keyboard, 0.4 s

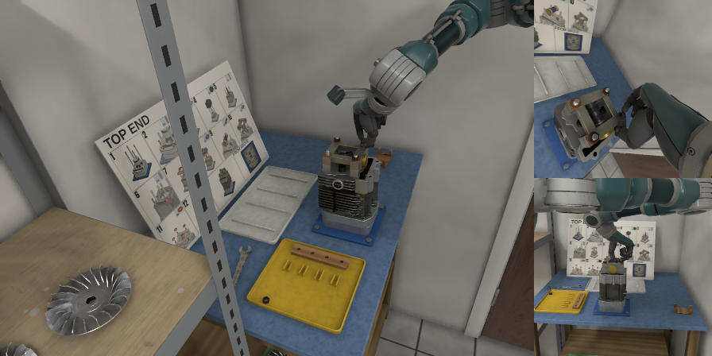R 174 436 741, 0 100 5, -9 -5 99, 2, tips 17 34 106, 18 58 108, 7 44 66, -10 42 59, -22 41 54. Base. Camera 1443, -6 57 82, 99 10 0

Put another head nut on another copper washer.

> a1 f1 q31 z5 thumb 0 -5 1 index 0 5 0
